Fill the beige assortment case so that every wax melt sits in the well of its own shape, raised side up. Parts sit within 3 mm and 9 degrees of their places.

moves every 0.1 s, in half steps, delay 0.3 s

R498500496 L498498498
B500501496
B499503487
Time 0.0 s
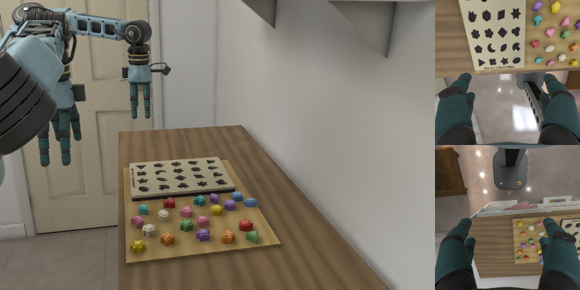C521 R429572438500600500487500599112t519434631i519566631m481566631r481434631e441531363 L451583545500600500513500401112t519566631i519434631m481434631r481566631e375524554

B497506474
B495510462
R496498498 B494513450
R496498500 B494515441
B493517433
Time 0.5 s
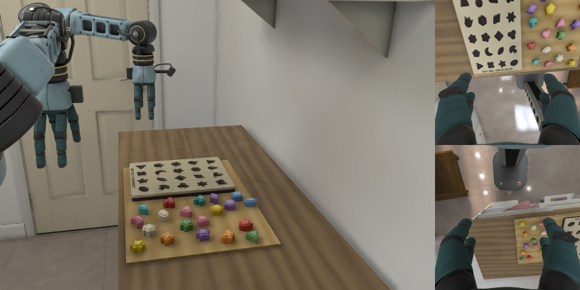C521 R428573435500600500492500600112t519434631i519566631m481566631r481434631e437531361 L456583541500600500508500400112t519566631i519434631m481434631r481566631e379524555

B493518428
B492519424
B492519424
B492519425
B493518429
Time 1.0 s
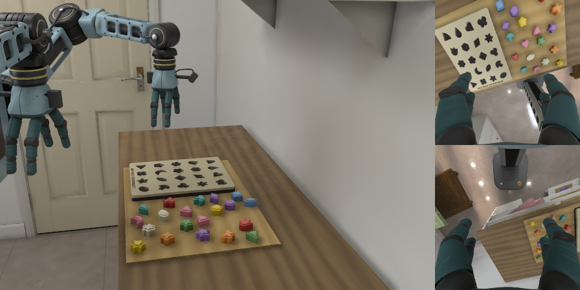C521 R421572428500600500516500599112t519434631i519566631m481566631r481434631e414531354 L473583523500600500484500401112t519566631i519434631m481434631r481566631e401524555

B493517434
B494515443
B495512452
B496509464
B498506476
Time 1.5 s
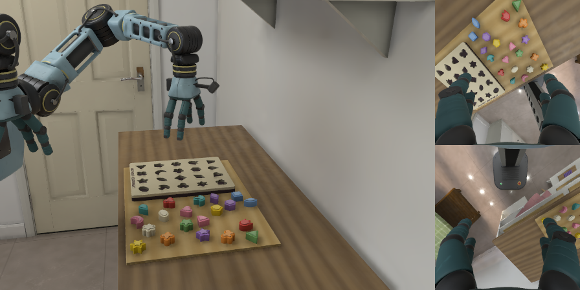C521 R411572421500600500542500591112t519434631i519566631m481566631r481434631e384531351 L487583499500600500458500409112t519566631i519434631m481434631r481566631e426524548

B499502489
hold
hold
hold
hold
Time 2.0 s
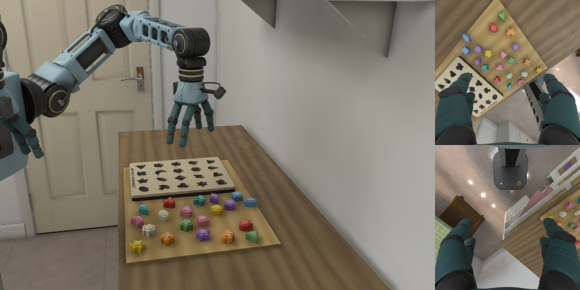C521 R408572419500600500551500586112t519434631i519566631m481566631r481434631e371531353 L491583489500600500449500414112t519566631i519434631m481434631r481566631e437524543

hold
L498498502500498500500
L499498512500494498500
L499498528500488498500
L500500548498480498500
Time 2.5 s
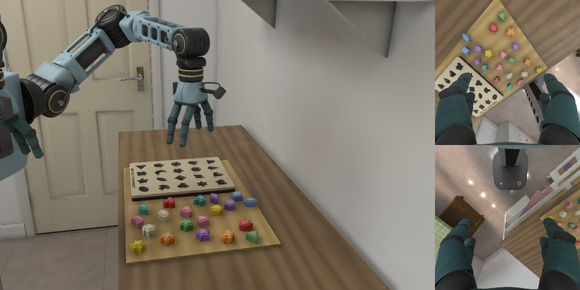C521 R408572419500600500550500586112t519434631i519566631m481566631r481434631e371531353 L491583489500600500450500414112t519566631i519434631m481434631r481566631e437524543

L500504564498472498500e476518537
L499512577496466498500e471524544
L496522583496462500500e468534550
L490534582494458503500e468548554
L484546572493458505500e472562554
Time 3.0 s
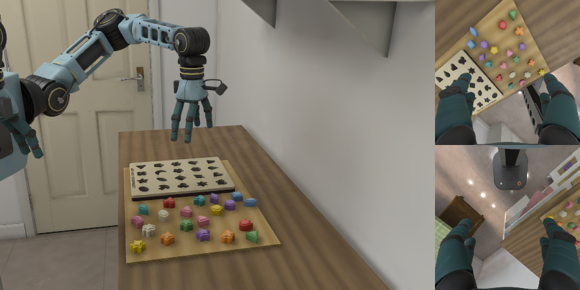C521 R408572419500600500550500586112t519434631i519566631m481566631r481434631e371531353 L491583498501600498461499408112t519566631i519434631m481434631r481566631e434526548

L479560557491460507500e478572549
L476570535489464511500e489582542
L475576507490470513500e500590532
L475576479491476513500e516594518
L476572454495484511500e531594504
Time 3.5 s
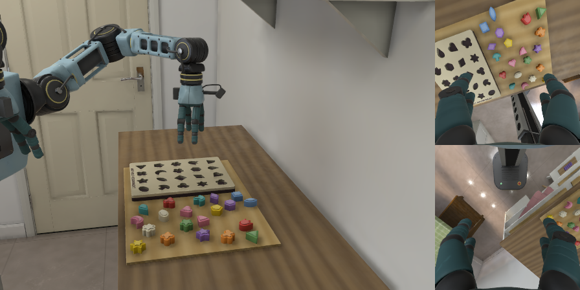C521 R408572419500600500550500586112t519434631i519566631m481566631r481434631e371531353 L490592514499600492491492401112t519566631i519434631m481434631r481566631e427537560

L478564434499492510500e539582493
L481552422e548566482
L482540418504502503500
L484526419508504499500
Re502500502 L487516425511506495500e550524464
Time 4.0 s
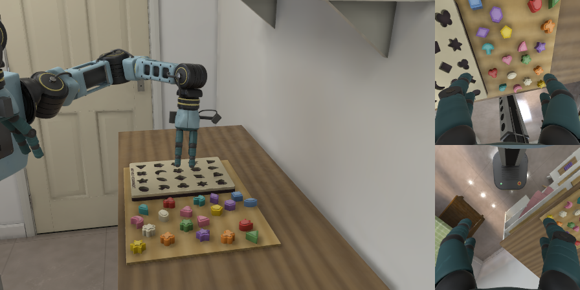C521 R408572419500600500550500586112t519434631i519566631m481566631r481434631e371531353 L485608507492599486506486401112t519566631i519434631m481434631r481566631e430556564

L490508433513506490500e548510464
Re502500500 L493500442513506488500e540494465
L494496452513506488500e534492468
L496494466511504489500e527490475
Re500498500 L497494478509502491500e518490482
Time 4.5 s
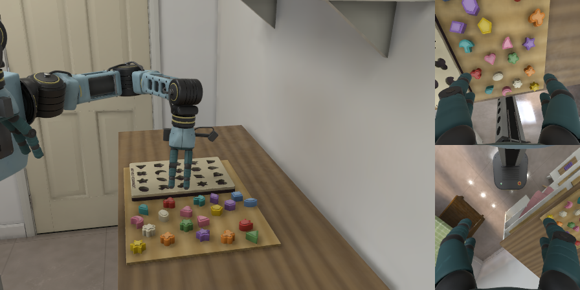C521 R408572419500600500550500586112t519434631i519566631m481566631r481434631e371531353 L483613491493600493503493400112t519566631i519434631m481434631r481566631e440564557

L497496488
L497496494
hold
hold
hold
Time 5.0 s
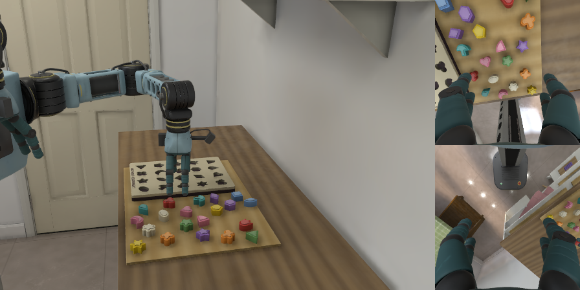C521 R408572419500600500550500586112t519434631i519566631m481566631r481434631e371530353 L483613485500600500500500400112t519566631i519434631m481434631r481566631e446562552

hold
hold
L494498499
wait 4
L498524498t500488500i500512500m500512500r500488500
L498552498
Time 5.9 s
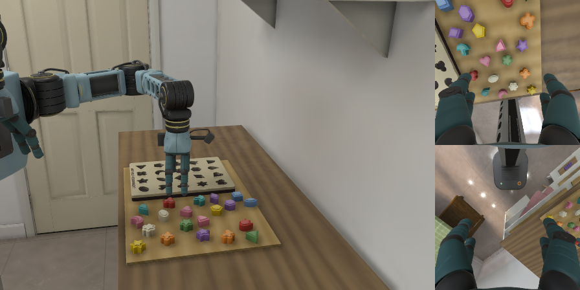C521 R408572419500600500550500586112t519434631i519566631m481566631r481434631e371530353 L482613485500600500500500400112t519566631i519434631m481434631r481566631e446562552

L496592498502502498500t500489500i500511500m500511500r500489500
L496616500t500489499i500510499m500510499r500490499
L496618500500502498500t500489500i500511500m500511500r500489500
L496600500t500489500i500511500m500511500r500489500
L496564500t500488500i500512500m500512500r500488500
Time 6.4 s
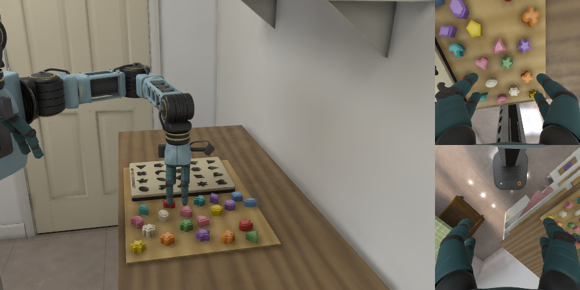C521 R408572419500600500550500586112t519434631i519566631m481566631r481434631e371530353 L482623485500600500500500400092t519554631i519445631m481445631r481555631e446564552

L496530500t500488500i500512500m500511500r500489500
Lt500488500i500511500m500511500r500489500
Lt500489500i500512500m500512500r500488500
Lt500495500i500510500m500511500r500489500
Lt500496500i500505500m500505500r500495500
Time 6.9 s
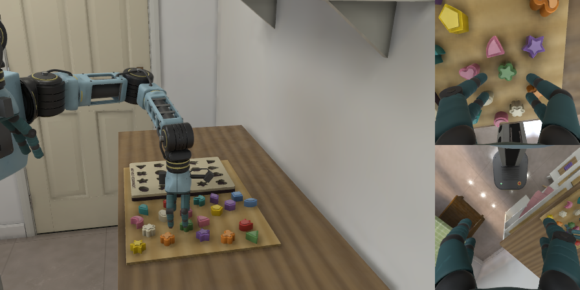C521 R408572419500600500550500586112t519434631i519566631m481566631r481434631e371530353 L482639485500600500499500400059t519536631i519461631m481461631r481539631e447567551

hold
Lt500492499i500509498m500509498r500491498
L498498498t500497499i500506499m500506499r500494499
Lt500501500i500501500m500501500r500499500
hold
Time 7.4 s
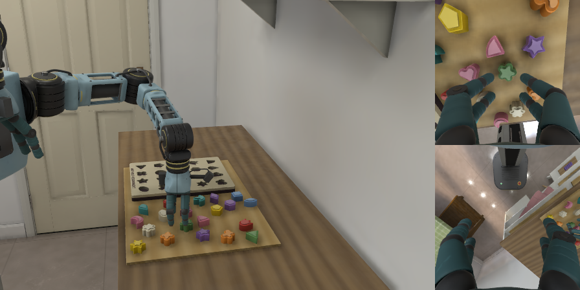C521 R408572419500600500550500586112t519434631i519566631m481566631r481434631e371530353 L482639485500600500499500400041t519527631i519471631m481471631r481529631e447567551

hold
Lt500501500
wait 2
L498512498
L498524498
L498530500
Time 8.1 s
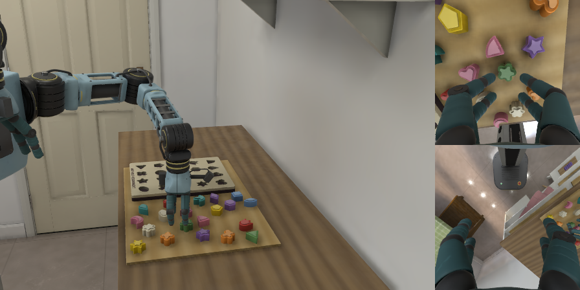C521 R408572419500600500550500586112t519434631i519566631m481566631r481434631e371530353 L482639485500600500499500400038t519527631i519473631m481473631r481527631e447567551

L498526500t500494500i500506500m500506500r500494500
Lt500498500i500502500m500502500r500498500
Lt500496499i500508498m500508498r500492498
Lt500495500i500505500m500505500r500495500
Lt500496500i500502500
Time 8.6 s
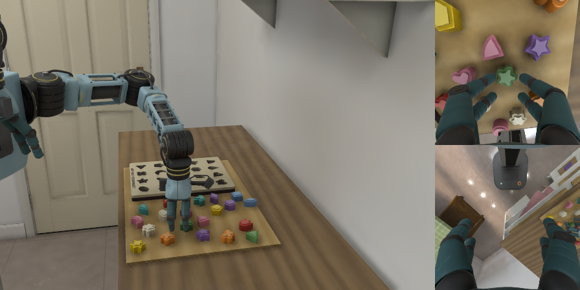C521 R408572419500600500550500586112t519434631i519566631m481566631r481434631e371530353 L483644485500600500499500400034t519525631i519475631m481475631r481525631e447568550

L498498498t500501501i500499501m500503501r500497501
Lt500499500i500501500
Lt500496499i500507498m500504499r500496499
Lt500492498i500512497m500509497r500491497
hold
Lt500492498i500512497
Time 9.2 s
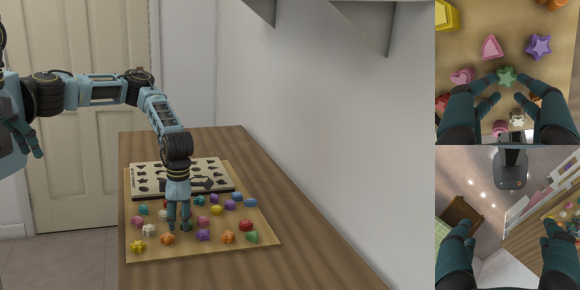C521 R408572419500600500550500586112t519434631i519566631m481566631r481434631e371530353 L482645485500600500499500400032t519524631i519476632m481481631r481519631e447569550

L496490498t500490497i500514496m500506498r500494498
L496476500i500515495m500505498r500495498
L497460504
L495446511
L493446527500498500500
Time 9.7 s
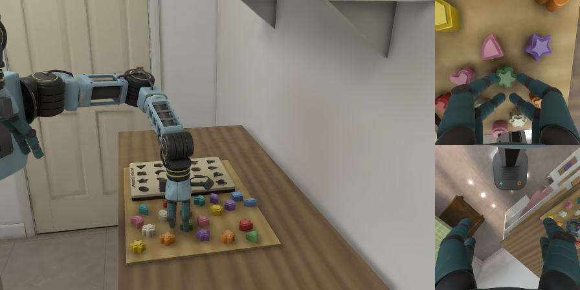C521 R408572419500600500550500586112t519434631i519566631m481566631r481434631e371530353 L482645485500600500499500400028t519522631i519478631m481490628r481510628e447568550

L490460554500496500500
L488476582500492500500
L484490605500490502500
L482496619502490502500e416488558
Re502504502 L481498625502490500500e410494555
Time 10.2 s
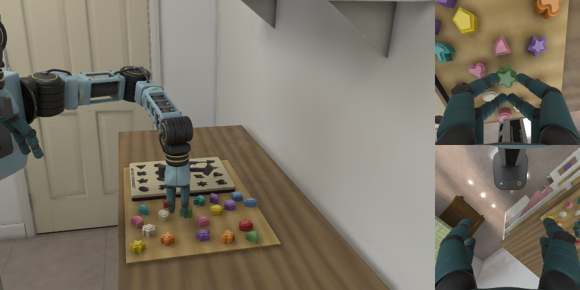C521 R408572418500600500550500586112t519434631i519566631m481566631r481434631e371530353 L482635489501600500500500400028t519522631i519478631m481493627r481507627e443566554

L479498625502490500500
L478498623500490500500
L479500625500490502500
L481498625502490500500
L481498625502490500500e424496519
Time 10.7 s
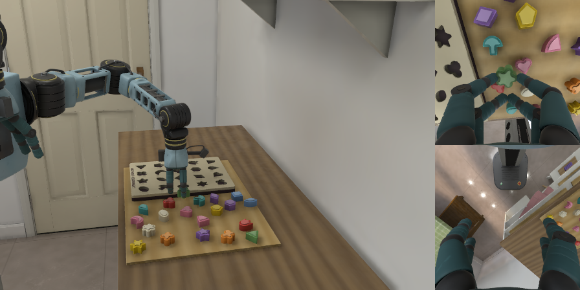C521 R408572419500600500550500586112t519434631i519566631m481566631r481434631e371531353 L479634514501600500507500400028t519522631i519478631m481493627r481507627e425564567

L481498627502490500500
L481500625502490500500
L481500625502490500500
L481500615502492500500
L485502596502494500500
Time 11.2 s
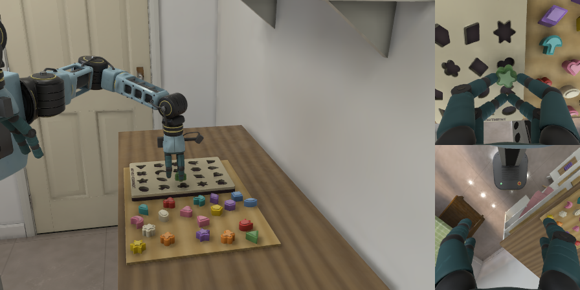C521 R408572419500600500550500586112t519434631i519566631m481566631r481434631e371531353 L475634541500600500515500401028t519522631i519478631m481493627r481507627e407562572

L488506570502494500500e482506502
L491508543e490508499
L494508521e498504500
L497506506
L498502500
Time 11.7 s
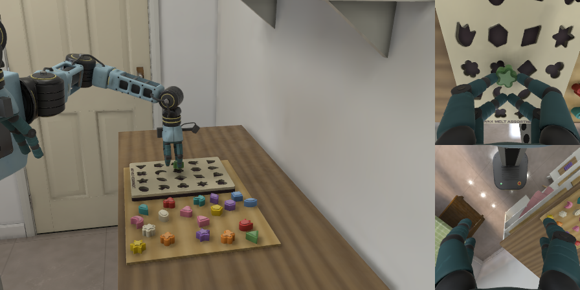C521 R408572419500600500550500586112t519434631i519566631m481566631r481434631e371531353 L472635564500600500521500402028t519522631i519478631m481493627r481507627e398561573

hold
hold
hold
hold
L498500498
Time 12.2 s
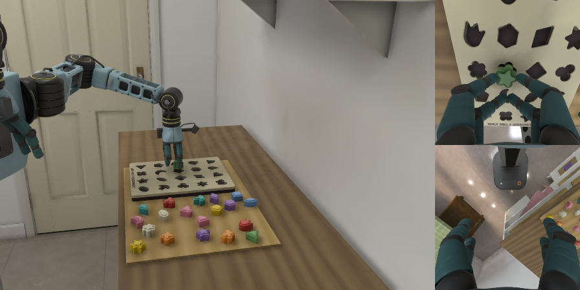C521 R408572419500600500550500586112t519434631i519566631m481566631r481434631e371531353 L472637567500600501522501402028t519522631i519478631m481493627r481507627e398561573

L498504498
L496508498
L496512498
L496512498
L498512500
L498512500
L498512498
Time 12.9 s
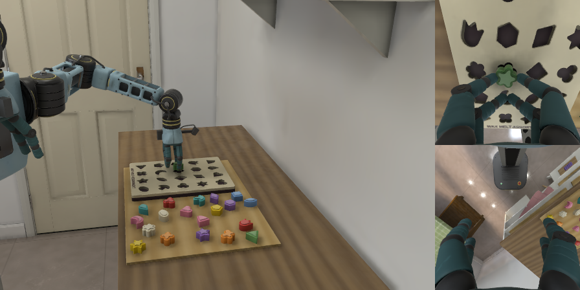C521 R408572419500600500550500586112t519434631i519566631m481566631r481434631e371531353 L472638567500600501522501402028t519522631i519478631m481493627r481507627e398561573

L498508498
hold
hold
hold
L496500500t500493498i500512497m500501500r500499500
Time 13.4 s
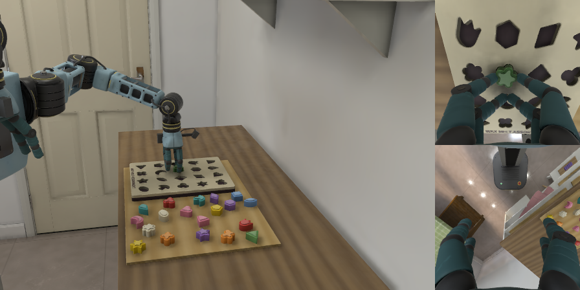C521 R408572419500600500550500586112t519434631i519566631m481566631r481434631e371531353 L472641567500600501522501402028t519522631i519478631m481493627r481507627e399561573

Lt500498499i500504499m500501500r500499500
Lt500501500i500499500m500499500r500501500
L498498498t500503500i500497500m500497500r500503500
L498490498t500505500i500495500m500494500r500506500
L498480496t500506500i500495500m500487502r500513502
L503474490t500503500i500497500m500486503r500514503
L509474477t500499500i500501500m500488503r500512503
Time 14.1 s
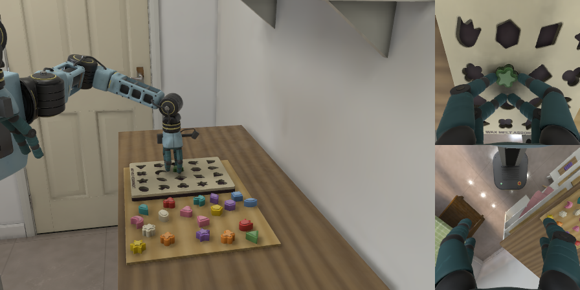C521 R408572419500600500550500586112t519434631i519566631m481566631r481434631e371531353 L472641567500600501522501402033t519524631i519475631m481491627r481509627e399561573

L527480453t500498500m500492502r500508502e530508498
L540490427t500495500i500506500m500500501r500500501
L555496403t500495500i500506500
L563498388t500495500
L566498379t500498500i500504499m500503500r500497500
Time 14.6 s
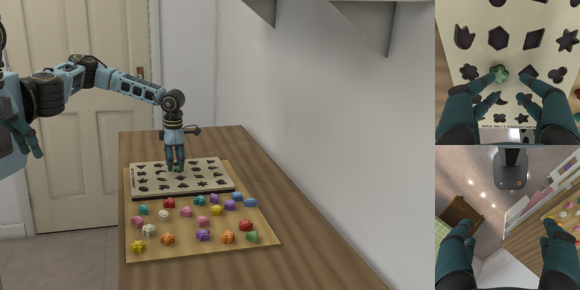C521 R407572419500600500550500586112t519434631i519566631m481566631r481434631e371531353 L474637562500600501522501402037t519526631i519473631m481476631r481524630e400561573

L566498377t500495498i500509497m500509498r500491498
L566498377t500498500i500504499m500502500r500498500
L566498379t500500501i500499500m500499500r500501500
L568500377498500498500m500496501r500504501
L566504379
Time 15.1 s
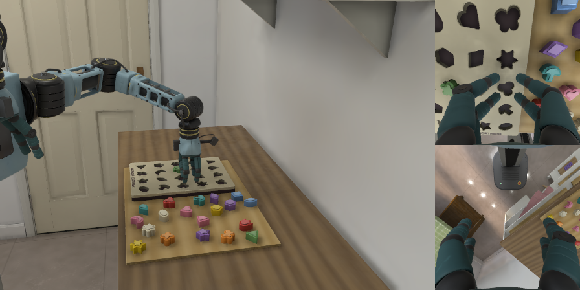C521 R408572419500600500550500586112t519434631i519566631m481566631r481434631e371531353 L489637538500600501522501402022t519520630i519482630m481482630r481518630e419563569

L559508388
L551510403e577508434
L536510431
L521508459
L508504481
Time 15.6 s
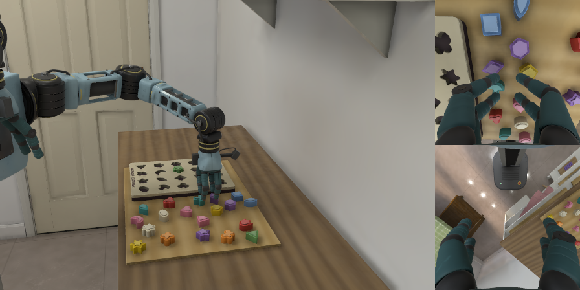C521 R408572418500600500550500586112t519434631i519566631m481566631r481434631e371531353 L503638512500600500522500402025t519521632i519480631m481480631r481520631e440566557

hold
hold
hold
hold
L498512500500504500500
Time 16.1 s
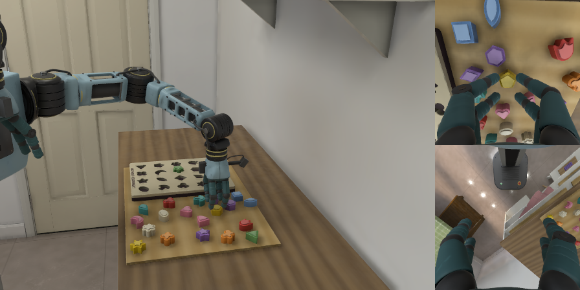C521 R408572419500600500550500586112t519434631i519566631m481566631r481434631e371531353 L507640505500600500522500402026t519521632i519480631m481480631r481520631e447566550

L498524500
L498530500500504500500
L496526500t500494499i500504500m500504500r500496500
hold
Lt500494499m500505500r500495500
Lt500495500i500504500m500505500r500496500
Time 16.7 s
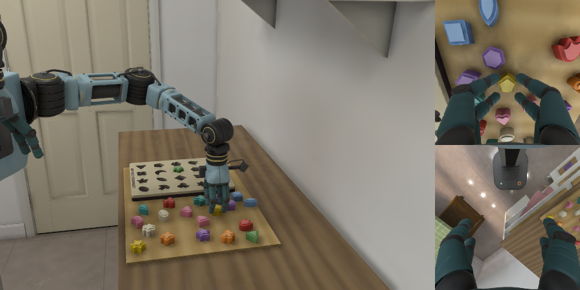C521 R408572419500600500550500586112t519434631i519566631m481566631r481434631e371531353 L507644505500600500520500402025t519521632i519480631m481480631r481520631e448567549

Lt500496500r500496500
Lt500501500i500504500m500499500r500496500
Li500499500m500499500r500495500
Lt500497499i500503499m500505499r500497499
Lt500494498i500506498m500509497r500494497
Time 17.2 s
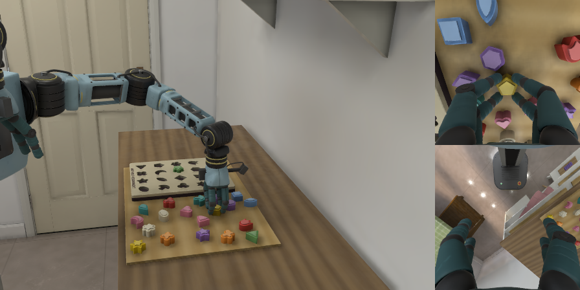C521 R408572419500600500550500586112t519434631i519566631m481566631r481434631e371531353 L507645505500600500519500402014t519514631i519484631m481484631r481515631e448568549

Lt500495499i500505499m500507498r500496498
hold
Li500504499m500504499
hold
L498490498
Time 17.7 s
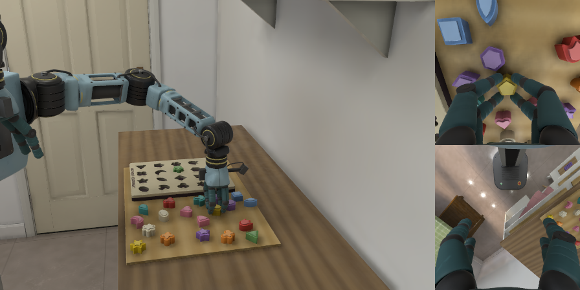C521 R408572419500600500550500586112t519434631i519566631m481566631r481434631e371531353 L507645505500600500519500402013t519513631i519485631m481486631r481513630e448568549

L498476498
L496458502
L491444509
L479446525500502500500
L463460549
L448476573500504500500i500505498m500505498
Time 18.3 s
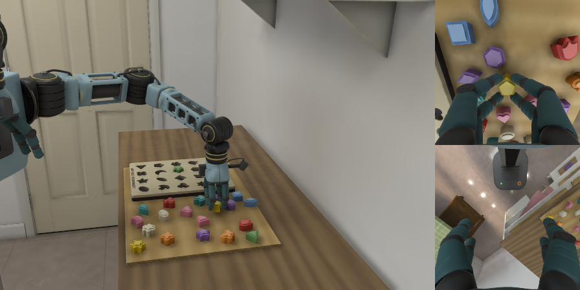C521 R408572419500600500550500586112t519434631i519566631m481566631r481434631e371531353 L507641505500600500520500402013t519513631i519485631m481485631r481513630e448567550

L433490595500504500500t500496499i500506498m500506498
L424496608500506502500r500496499
L421498612500506502500e402494560
L421498614e397496552
L421498614500504502500e393496545
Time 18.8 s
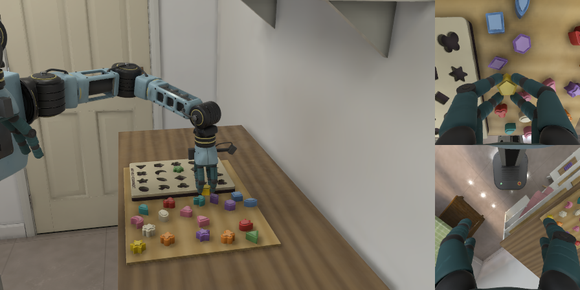C521 R408572419500600500550500586112t519434631i519566631m481566631r481434631e371531353 L498634519501600500517500401012t519513631i519485631m481486631r481513630e437565560

L419498614500506500500e391494535
L419500612e394490525
L419500612502506502500e397494518
L421498612
L421498614502506502500
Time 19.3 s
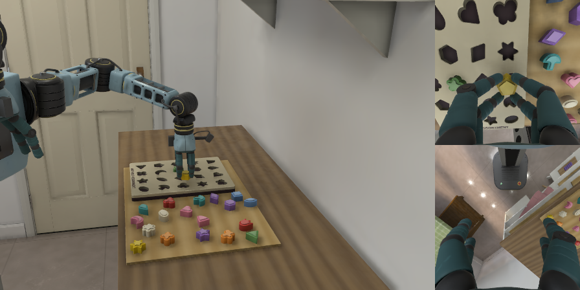C521 R408572419500600500550500586112t519434631i519566631m481566631r481434631e371531353 L482634544501600499513499401012t519513631i519485631m481486631r481512631e414563571

L421500612e413492498
L426504604500504500500e425498495
L436508588500504500500
L453512564t499495498r500498499
L472516538
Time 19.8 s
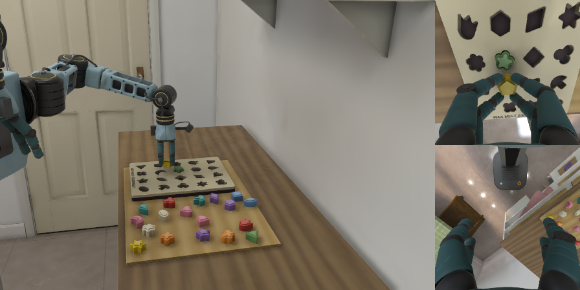C521 R408572419500600500550500586112t519434631i519566631m481566631r481434631e371531353 L465634568500600500510500400012t519513631i519485631m481487631r481512630e392561573

L486516518t499496498i500505498r500497498
L495512507
L496508500
hold
hold
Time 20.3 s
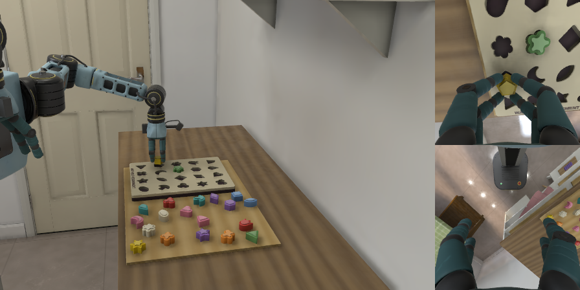C521 R408572419500600500550500586112t519434631i519566631m481566631r481434631e371531353 L458638579500600500508500400012t519513631i519485631m481486631r481512630e384561572

hold
hold
L498500500500504500500
L498504500500506500500
L496508500
L498510500
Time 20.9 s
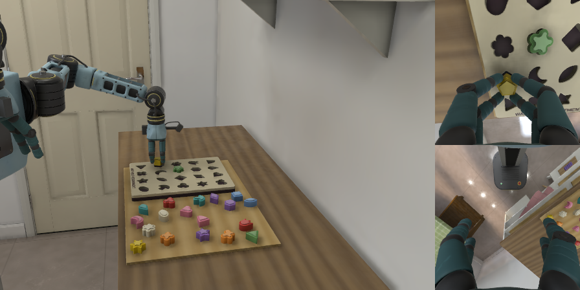C521 R408572419500600500550500586112t519434631i519566631m481566631r481434631e371531353 L457638579500600500508500400012t519513630i519485631m481487631r481512630e384561572

L498510500
L498510498
hold
hold
hold
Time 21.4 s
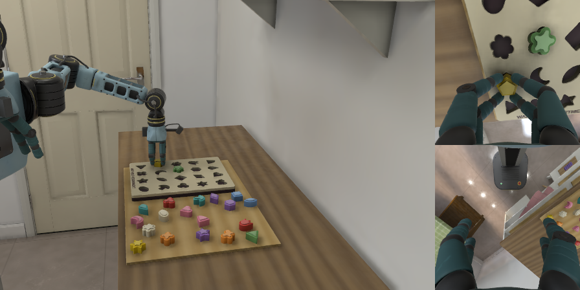C521 R408572419500600500550500586112t519434631i519566631m481566631r481434631e371531353 L457641579500600500505500400012t519513630i519485631m481487631r481512630e385561572

hold
L496500500t500498500i500502499m500503499r500499500
Lt500501500i500501500m500501500r500501500
Lt500502500i500498500m500498500r500502500
L498500498t500504500i500496500m500495500r500504500
Lt500507500i500492500m500492500r500507500
L498498498t499508500i500492500m500491500r500510501
